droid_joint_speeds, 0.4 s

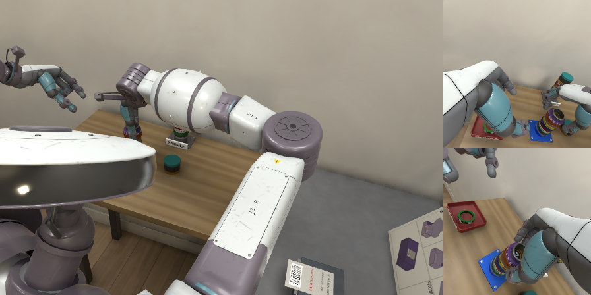R joints 138 0 -94 92 73 -61 53, 652 363 148, 0 -1 -100, 68 73 -1, 65, tips 21 14 153, 29 99 155, 6 100 155. L joints -23 68 79 126 88 -57 65, 567 508 231, 36 -61 -71, -84 -54 4, 44, tips 22 -14 153, 21 -102 155, 8 -54 92. Torso joints 293. Camera 16 -301 792, 71 36 -61, 53 -84 12

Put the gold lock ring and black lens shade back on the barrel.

[0.12, 0.19, 0.09, 0.07, 0.15, -0.08, -0.06, 0.36, 0.000, 0.000, 0.000, 0.000, 0.005, 0.000, 0.000, 0.004, 0.000, 0.01, 0.01, 0.02, 0.00, 0.01, -0.01, 0.01, 0.63, 0.000, 0.000, 0.000, 0.000, 0.000, 0.000, 0.000, 0.000, 0.000, -0.007]
